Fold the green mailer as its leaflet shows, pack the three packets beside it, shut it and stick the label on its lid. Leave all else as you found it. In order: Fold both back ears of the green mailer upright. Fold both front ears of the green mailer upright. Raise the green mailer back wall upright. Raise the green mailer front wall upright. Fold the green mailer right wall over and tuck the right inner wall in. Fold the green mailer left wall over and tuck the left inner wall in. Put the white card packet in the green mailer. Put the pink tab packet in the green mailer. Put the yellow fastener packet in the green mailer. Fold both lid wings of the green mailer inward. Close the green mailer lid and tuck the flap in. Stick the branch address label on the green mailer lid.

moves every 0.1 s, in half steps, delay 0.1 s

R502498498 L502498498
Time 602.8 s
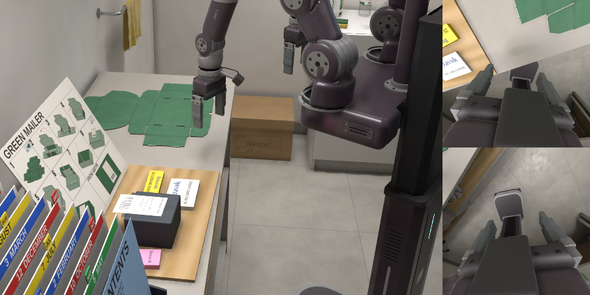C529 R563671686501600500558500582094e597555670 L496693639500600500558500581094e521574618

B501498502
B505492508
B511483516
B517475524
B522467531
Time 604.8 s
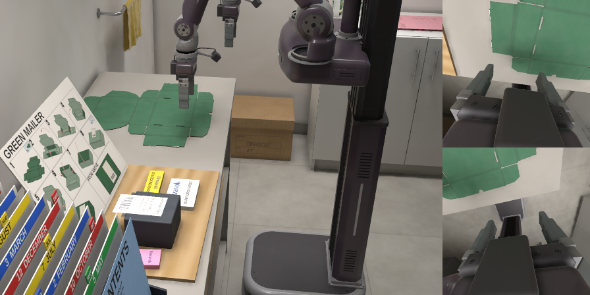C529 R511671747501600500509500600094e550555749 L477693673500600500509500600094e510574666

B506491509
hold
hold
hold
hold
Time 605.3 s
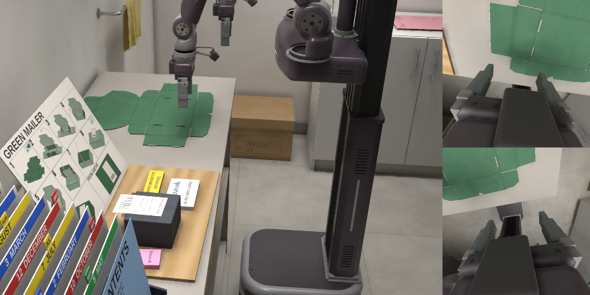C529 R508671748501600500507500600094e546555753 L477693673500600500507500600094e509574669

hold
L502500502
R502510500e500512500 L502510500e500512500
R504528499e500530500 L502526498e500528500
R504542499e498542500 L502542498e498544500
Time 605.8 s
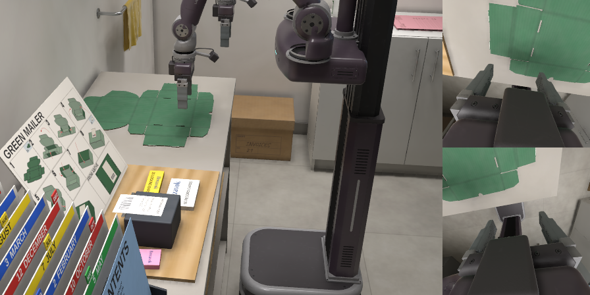C529 R508673749501600500507500600094e546556753 L476695674500600500507500600094e509575669

R500546500e494546499 L502548500e496548499
R500548500e494546499 L502548500e498548502
R502538500e504542501 L502536500e502540498
R504520501e510528500 L502518500e506524499
hold
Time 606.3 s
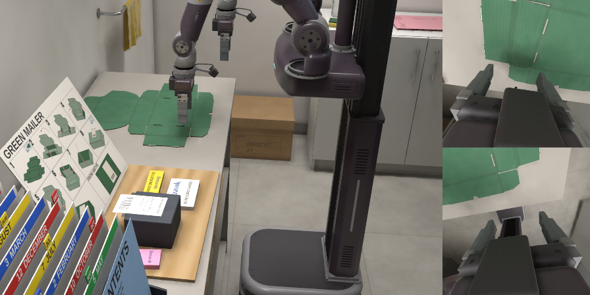C529 R508685749501600500507500600094e545568753 L476707674500600500507500600094e508587669

hold
hold
hold
R496502499 L498500498
R477508503 L487502495
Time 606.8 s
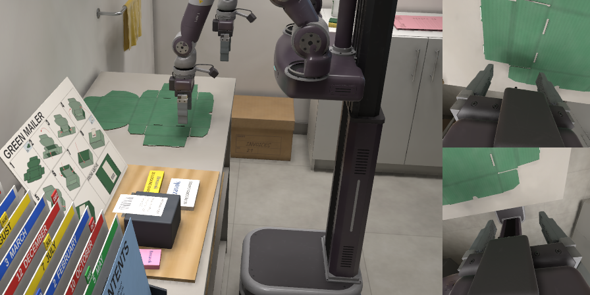C529 R508685749501600500507500600094e546569753 L476707674500600500507500600094e509588669

R455518510 L471502491
R431526515500498502500 L459504491500498502500
R416532516500498502460 L453504489500498502460
R403536519501498504460 L450504487500498502460
R395538521501500504460 L448504486500498502460
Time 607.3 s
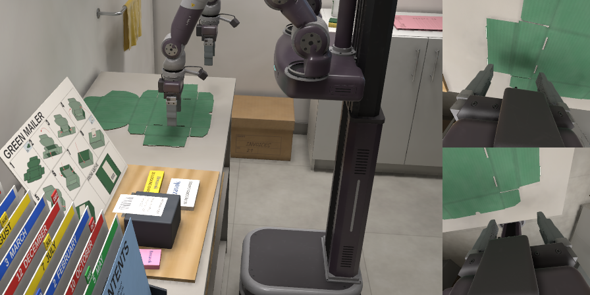C529 R492691752501600500506500600071e534575754 L467708671500600500506500600080e505591668

R390540522501498504460 L442504485501498504460
R390542522501498506460 L440504484501498504460
R390542522501498506482 L440504484499500504460
R392538523501500506500 L446504486499500504484
R403534521501498506500 L451504489501498504500
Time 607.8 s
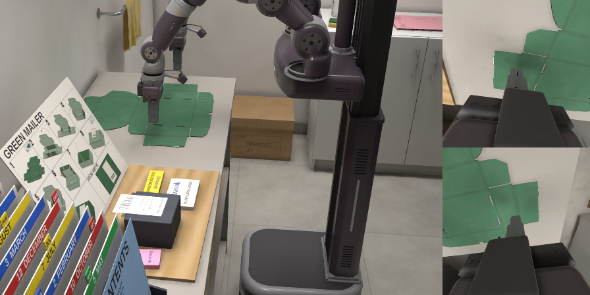C529 R463703757499600500504500600000e513592757 L451710668498600500505500600000e499599665

R414530518500498508500 L455502490501498504500
R429524515 L459502491
R444518512 L467502491499500504500
R468510507 L480500496
hold
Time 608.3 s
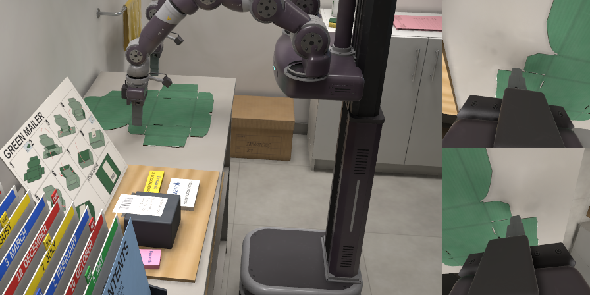C529 R444711761496600500504500600000e502608759 L440711665495600500504500600000e495606663

R500498500
hold
hold
hold
hold
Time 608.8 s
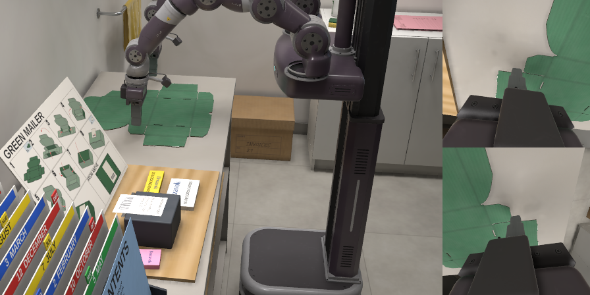C529 R443711761495600500504500600000e501610759 L439711665495600500504500600000e495606663

hold
R504496499 L504496499
hold
R504496499
hold
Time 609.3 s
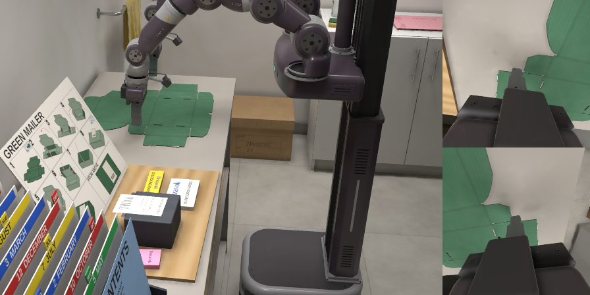C529 R443711761495600500504500600000e501610759 L440711665495600500504500600000e495606663

hold
hold
R505538503 L501532506
R509576504 L499562512500502500500
R508572502 L499562512
R504540499 L498538508500502500500
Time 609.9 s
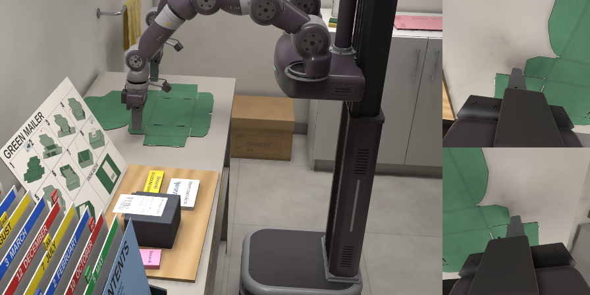C529 R444718762495600500504500600000e500615759 L439717666495600500505500600000e493611664

R505520497 L503520503
R505514497 L506514501
R504512499 L504510501
hold
R504514499
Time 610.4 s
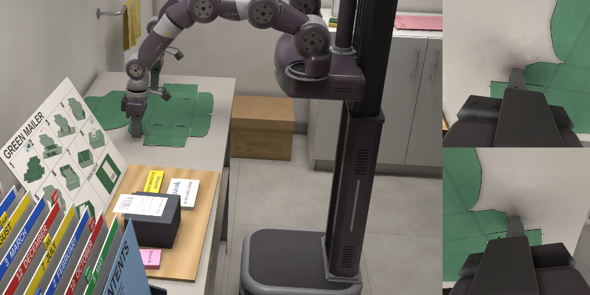C529 R444724762494600500504500600000e498619759 L439722667494600500505500600000e491616664

hold
hold
R505508489 L504506509
R504502480 L506502518
R503500478 L504500519
R501498486 L504498511
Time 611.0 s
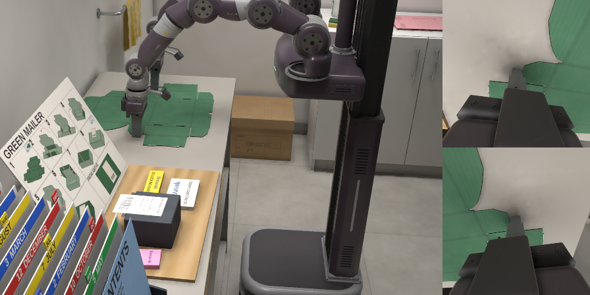C529 R444724760495600501504500600000e498619758 L439722669495600500506501600000e491616665

R502492490 L503494507
R502486492 L503486507
R502478490 L504476511
R503472488498500502500 L505472513
R503470486 L505472515
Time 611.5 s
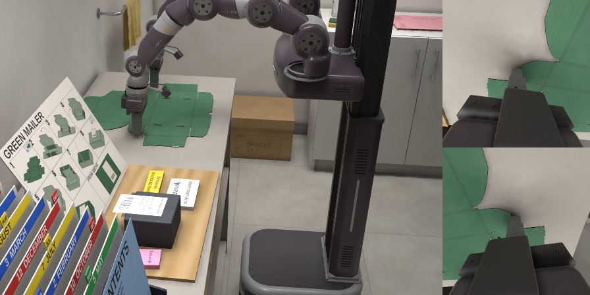C529 R444721759495600501504499600000e499617758 L439720669495600499505501600000e492614666

R503476486 L503476513
R503496505 L503494497
R503516523 L501516478
R501528523 L499530477
R502530511 L500530490
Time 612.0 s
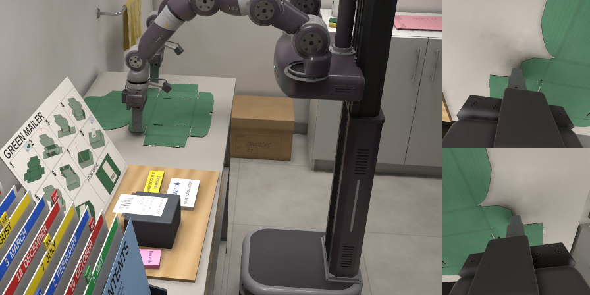C529 R444719760495600501504500600000e500615758 L439718669495600500505500600000e493612665

R503520495 L503518505
R501504486 L505504513
R502488484498500502500 L505488515502500500500
R503476488496500501500 L504476511504500501500
R503470486494500501500 L503470513506500501500
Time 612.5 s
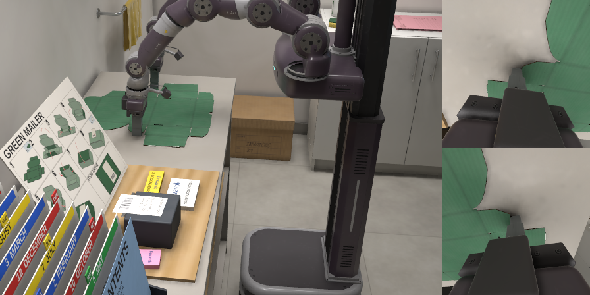C529 R444722759495600500504501600000e499617758 L439721669495600501505500600000e492614665

R502466482492500500500 L502466519508500500500
R502466474490500500500 L503466525511500498500
R501470467488500499500 L503470531513500499500
R501476461488498499500 L503476540510500500500
R500482455490498500500 L504482546510502500500
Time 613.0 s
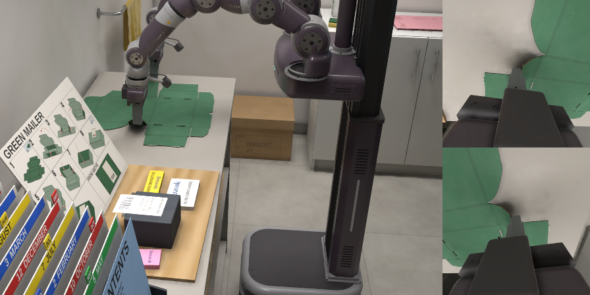C529 R444714755494600493505508600000e501611758 L439713674495600508505492600000e494608665

R499488451487500501500 L503486550513502499500
R502494447485500501500 L505494550515500499500
R501504449487500501500 L505504550513500499500
R501514451490500500500 L504514548510500500500
R500524455 L504524546
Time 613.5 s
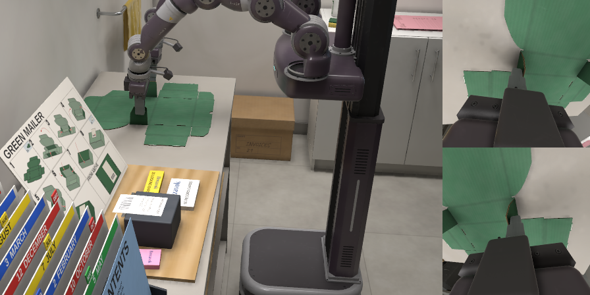C529 R444712742494598482504518598000e501610754 L440711687496598518505482598000e494608669

R501532461 L503532540504500501500
R500532471 L502532529
R501528480498500502500 L502528519
R501520488 L504522511
R502508498500500500500 L502508500500500500500
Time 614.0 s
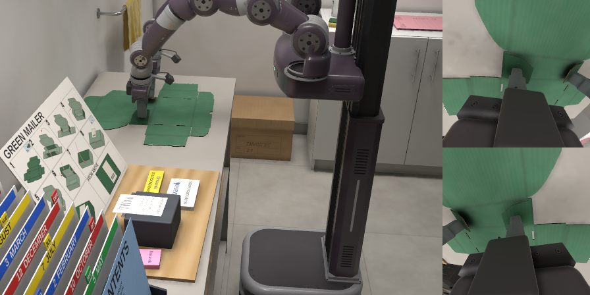C529 R443720733494598480504521598000e499617750 L440719696496598521505479598000e493614674

R504474526504500499500 L502474474496500499500
R510446556507500495500 L504444446493500496500
R521448579509500496500 L515448423491500496500
R538472586512500494500 L532472413489500495500
R564490572512498494500 L558490423489500495500
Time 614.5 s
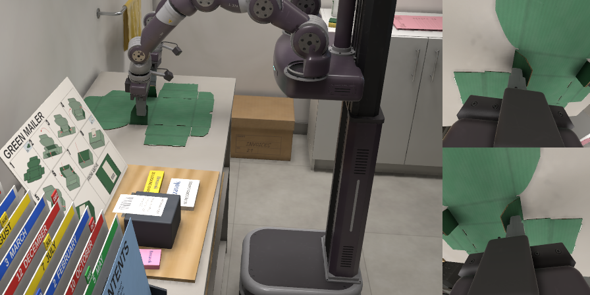C529 R445713742496599483504517598000e501611754 L441712686498598517505483598000e494608670

R585500552510498494500 L581498440489502495500
R599504541510500494500 L597502452489502495500
R603504535510500494500 L600504457489500493500
R604508532510500494500 L601508461489500493500
R603512525510500494500 L600512467489500495500
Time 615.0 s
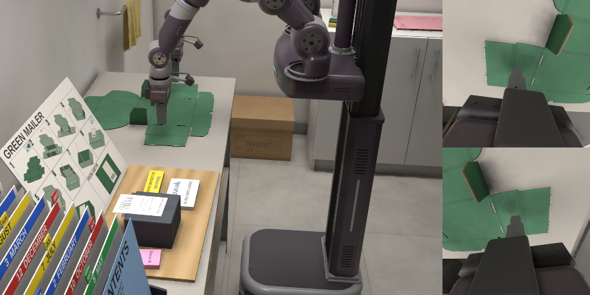C529 R466713756500600492504508600000e508600759 L461712670501600508505492600000e501598664

R602518521512500492500 L602516474489500495500
R597520514510500494500 L597518479491500494500
R564514506505498495500 L564512488
R524504503
R504500501502500498500
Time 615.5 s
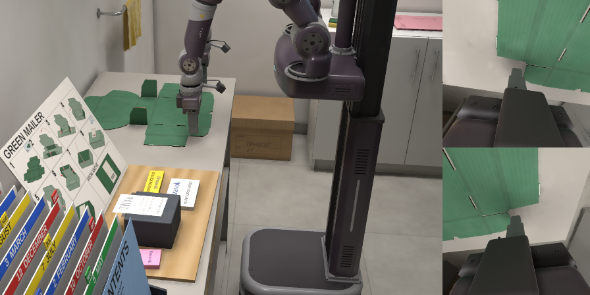C529 R490717760505600499504501600000e514595759 L484716664505600500505499600000e506593663

L500500500
R502498500500500500500
hold
hold
R504516501 L505516505
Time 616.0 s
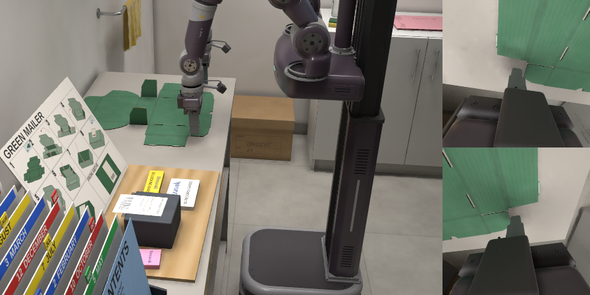C529 R490717761505600500504500600000e514595759 L484716664505600500505500600000e506593663

R504532501 L508532510
R502532498 L506532510500498500500
R501520494 L502520509
R503508488 L503508513
R502504480 L504502517
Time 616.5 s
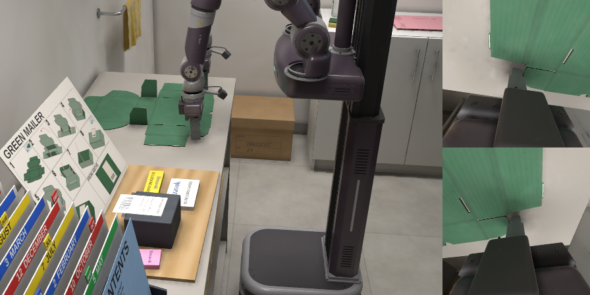C529 R490723760506600500504500600000e512600759 L485722666506600500504500600000e503598664

R502504482 L503500515
R501502488 L500498508
R502496490 L501494506
R502490490 L501486506
R503480488 L502478509
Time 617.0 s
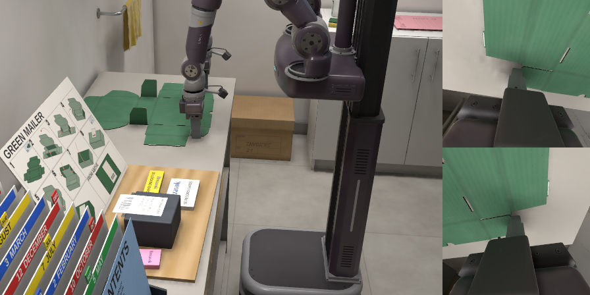C529 R490723758505600501504499600000e512600757 L486722668505600499504501600000e503598666

R503472486 L502472511502500500500
R502470484 L503470515
R501474488 L501476513
R501494504 L501496494
R501516523 L501516478
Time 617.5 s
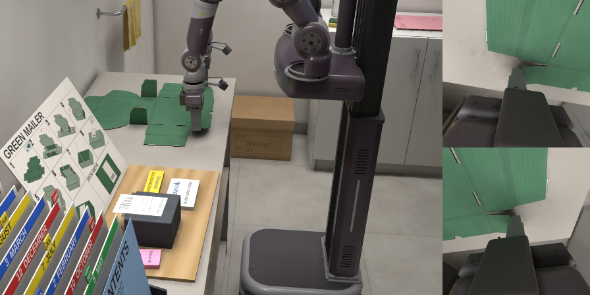C529 R490717757505600501504499600000e515595756 L486716669505600499504501600000e507593667

R501530523 L501528478
R502530511 L500530490
R503520495 L503520505
R501504486 L503504515
R504488484498500502500 L503488515502500500500
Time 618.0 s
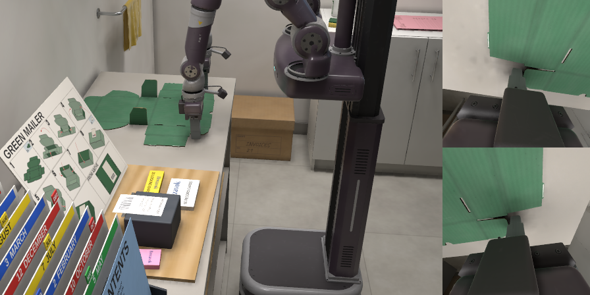C529 R490723760506600500504500600000e512600759 L485722666506600500504500600000e504598665

R503478488496500501500 L502476511504500501500
R501470486494500501500 L501470513506500501500
R500466482492500500500 L502468517508500500500
R502466474490500500500 L503468525510500500500
R501470467488500499500 L503468531512500501500
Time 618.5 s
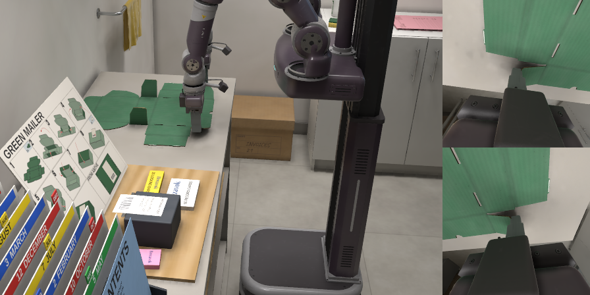C529 R490718756505600496504504600000e514595758 L486716670505600503505496600000e506593665

R501474461488500499500 L503474540513500499500
R500480455489500502500 L502482546511500498500
R497486450487500501500 L500486547513500499500
R499494449485500501500 L503494550515500499500
R501504449485500501500 L505504550512500501500
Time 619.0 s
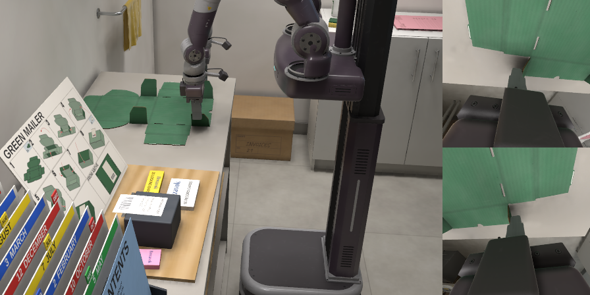C529 R490712746505599487504513599000e518591755 L486710680506599513504487599000e510589668

R501514451487500501500 L505514548510500500500
R500524455 L502524544
R499530461 L502530537
R501532469 L502532529502500500500
R501528480 L504528519
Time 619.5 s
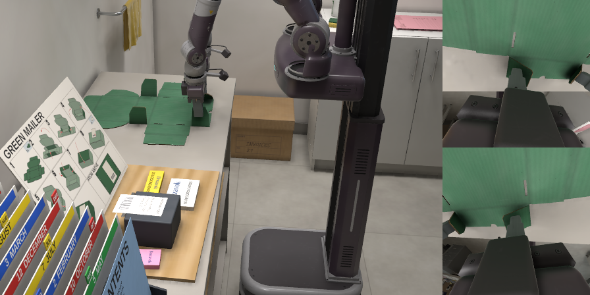C529 R489716734504598479504521598000e516596750 L487715692507598520504480598000e509594674

R501520488 L504522511
R501512494 L503514505
R502506498
hold
hold
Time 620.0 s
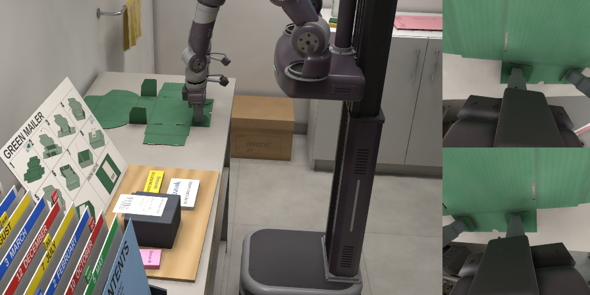C529 R489721731504598479504521598000e514600747 L487720695506598520504479598000e507599676

hold
R502478517 L501466476498504502500
R502454535 L501436449491510502500
R503448552503500503500 L505430433476526505500
R499454559508500508500 L507444432465544509500
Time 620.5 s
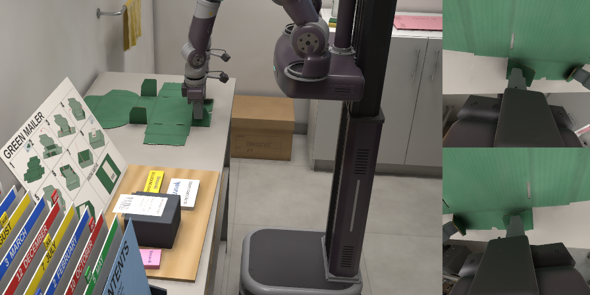C529 R489717734504598479504521598000e516597750 L486714690506598518508482598000e510593673

R484458554512500511500 L504460456475560511500
R468456540514502511500 L502470482490570508500
R456454515514502511500 L505476495497574503500
R451456491514502511540 L506476501500572502540
R452468467511502513540 L507480506500572502540
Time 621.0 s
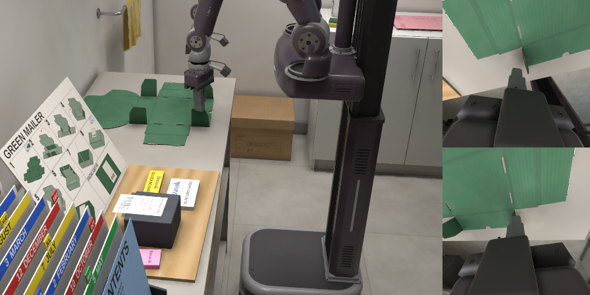C529 R483705745495599488504512599000e521587754 L488704680502600500558499581000e515583673

R459484448511500513540 L506484510502572502540
R467498437511500513540 L506490512502572502532
R474506435512502511540 L505496513502572502500
R474508433510502512520 L506502518502572500500
R477510437508502510500 L506504518502568500500e493504511
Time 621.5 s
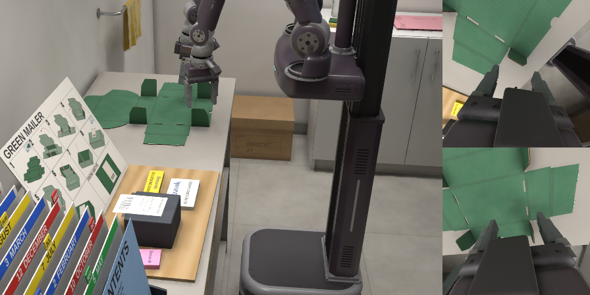C529 R472702732484599499504501600086e520587742 L489701683500600501596500528071e519580674

R486506460505502507500 L504502511502544500500e492502506
Le495502503
hold
hold
L502498500500500500500
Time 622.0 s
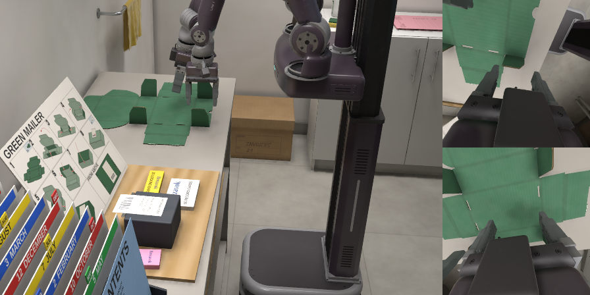C529 R468704723479598503505497600094e519590736 L489701685500600502600500495071e518580676

hold
R502500500
hold
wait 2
R497530497 L502516502
R489562493 L501534504
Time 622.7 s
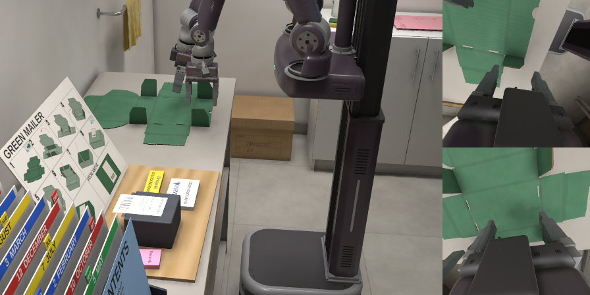C529 R468704724479598503504498600094e519590736 L489701685500600502600500495071e518580675

R485578493 L499542506
R485574493 L499540506
R493556494 L501538506
R500536498 L501534506
R502516500 L502522502
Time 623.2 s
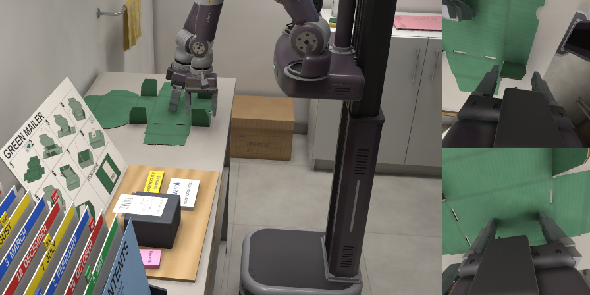C529 R465721722480598503505497600094e512605733 L489712686501600502600500495071e512588678

hold
hold
L500498500
hold
hold
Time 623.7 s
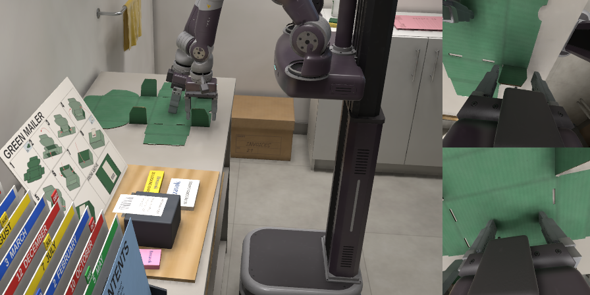C529 R465722722479598502504499600093e511606733 L489715687500600502600500495071e510591679

R502516500 L485496501
R502522500 L471492502
R502524502 L465484500500500502500
L469474499501500504500
L461468499501500506500
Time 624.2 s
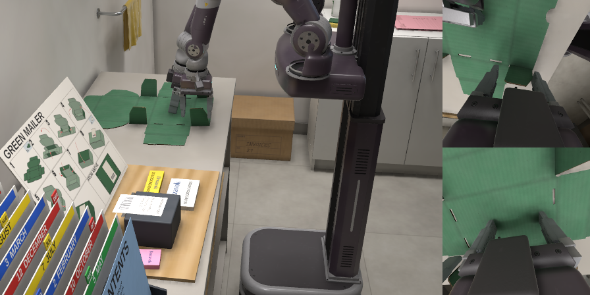C529 R465722722478598501504500600093e511606733 L484712687500600501600500495073e509591678

L451470501501500506500
L442478503501500506500
R503524503 L434486503500500508500
L430500503500500510500
L434514503502500511500
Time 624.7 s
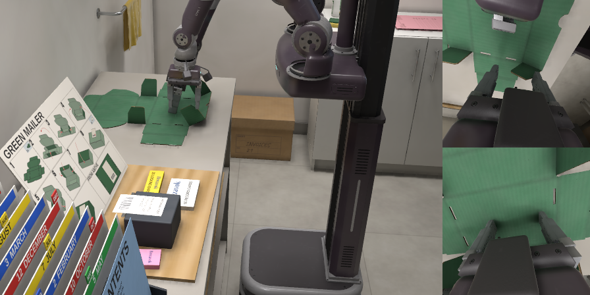C529 R465722722478598501505500600093e511606733 L473704687497600501600503495074e510588677

L444526502502500511500
L457534501
L476534499500500508500
L488524499
L486488499
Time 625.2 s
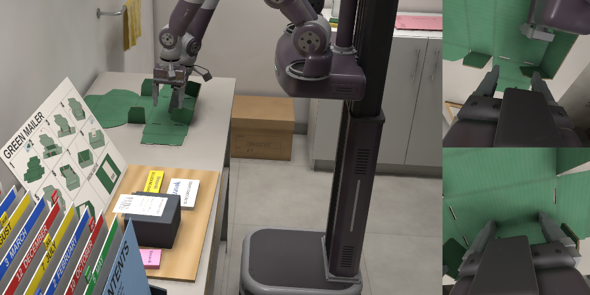C529 R465722722478598501505500600093e511606733 L462705688494600502600506495070e505592676

L469456499
L430454501
L403480503
L397512503500500500500
L411540504
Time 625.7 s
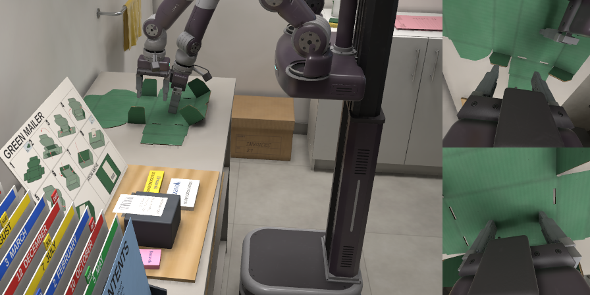C529 R465722722478598501505500600093e511606733 L447699689493600502600507495071e503594676

L446572502
L480590499
L498566500
L502526500
L502504500500500500500
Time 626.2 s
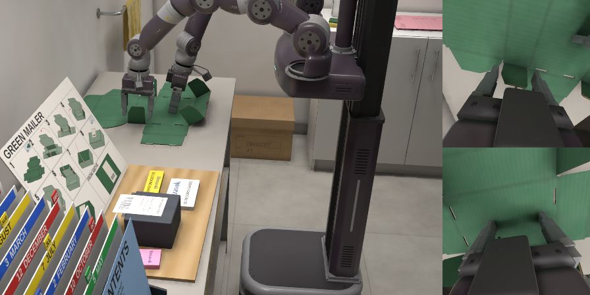C529 R465722722479598501505500600093e511606733 L437715689493600502600507495071e493613676

hold
hold
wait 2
L498500500
L496502499
hold
